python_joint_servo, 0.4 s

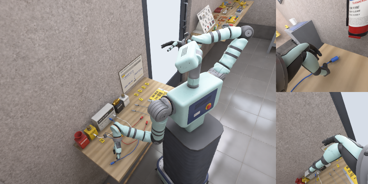R joints 10 136 40 138 -102 25 -22, 308 -54 591, 23 95 -23, 95 -27 -16, 81, tips 13 -10 103, 18 89 104, 3 90 105. L joints 2 -3 49 114 10 -146 174, 133 544 52, 4 39 -92, 100 -9 0, 17, tips 14 -18 91, 14 -60 92, 6 -36 62. Torso joints 385. Base. Camera -518 622 1186, 66 -33 -67, -54 -83 -11
right.servo_j([0.173, 2.374, 0.692, 2.411, -1.781, 0.440, -0.390])
right.gripper.move(0.081)
right.move_thumb(0.013, -0.010, 0.103)
right.move_index(0.018, 0.089, 0.104)
right.move_middle(0.003, 0.090, 0.105)
left.servo_j([0.035, -0.046, 0.848, 1.996, 0.167, -2.550, 3.028])
left.gripper.move(0.017)
left.move_thumb(0.014, -0.018, 0.091)
left.move_index(0.014, -0.060, 0.092)
left.move_middle(0.006, -0.036, 0.062)
torso.move(0.385)
base.move(0.000, 0.000, 0.000)

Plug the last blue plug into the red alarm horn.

right.servo_j([0.175, 2.372, 0.691, 2.410, -1.777, 0.440, -0.395])
left.servo_j([0.038, -0.001, 0.910, 1.837, 0.055, -2.309, 2.905])
left.move_thumb(0.014, -0.019, 0.090)
left.move_index(0.014, -0.061, 0.092)
base.move(0.000, 0.000, -0.001)
